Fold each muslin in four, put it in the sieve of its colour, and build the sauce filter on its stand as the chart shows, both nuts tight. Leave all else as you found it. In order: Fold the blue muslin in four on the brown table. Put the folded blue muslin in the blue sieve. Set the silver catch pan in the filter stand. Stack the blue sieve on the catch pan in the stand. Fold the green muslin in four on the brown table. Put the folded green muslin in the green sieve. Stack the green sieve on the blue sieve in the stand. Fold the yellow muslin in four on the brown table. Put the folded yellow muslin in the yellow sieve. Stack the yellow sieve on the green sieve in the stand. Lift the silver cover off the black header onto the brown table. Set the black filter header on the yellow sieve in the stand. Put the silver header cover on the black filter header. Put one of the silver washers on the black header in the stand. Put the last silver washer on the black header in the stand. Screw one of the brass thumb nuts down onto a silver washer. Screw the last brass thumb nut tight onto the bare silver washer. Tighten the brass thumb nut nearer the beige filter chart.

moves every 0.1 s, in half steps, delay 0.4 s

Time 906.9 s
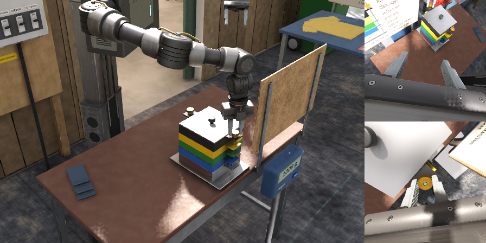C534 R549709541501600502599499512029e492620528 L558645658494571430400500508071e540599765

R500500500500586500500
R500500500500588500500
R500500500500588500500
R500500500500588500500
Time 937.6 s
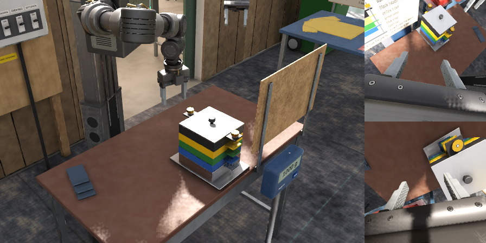C534 R490685558501600500586499552079e467593509 L558645658494571430400500508071e540599765

R480500469
R494500490
hold
hold
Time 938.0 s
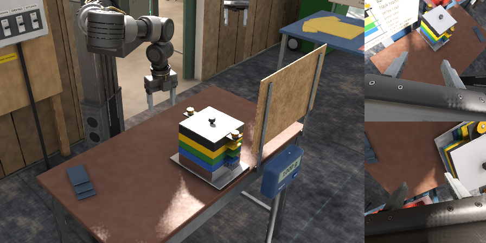C534 R479683543501600501586499552079e446593499 L558645658494571430400500508071e540599765

hold
hold
hold
hold
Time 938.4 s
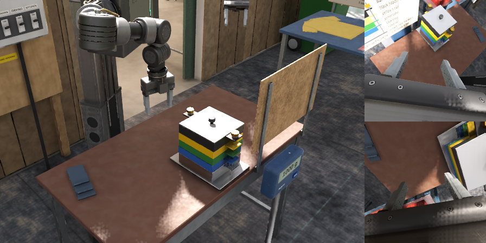C534 R478683541500600500586499552079e440594497 L558645658494571430400500508071e540599765

hold
hold
hold
hold
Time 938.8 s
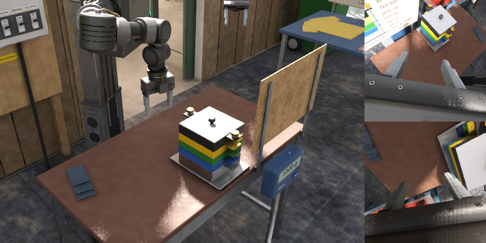C534 R478683541500600500586499552079e441594497 L558645658494571430400500508071e540599765

hold
hold
hold
hold
hold
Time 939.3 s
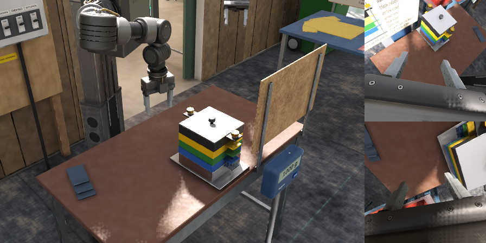C534 R478683541500600500586500552079e441594497 L558645658494571430400500508071e540599765

hold
hold
hold
hold
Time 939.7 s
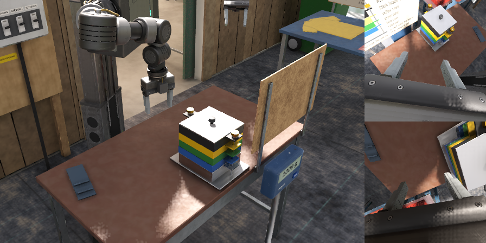C534 R478683541500600500586500552079e441594497 L558645658494571430400500508071e540599765

done
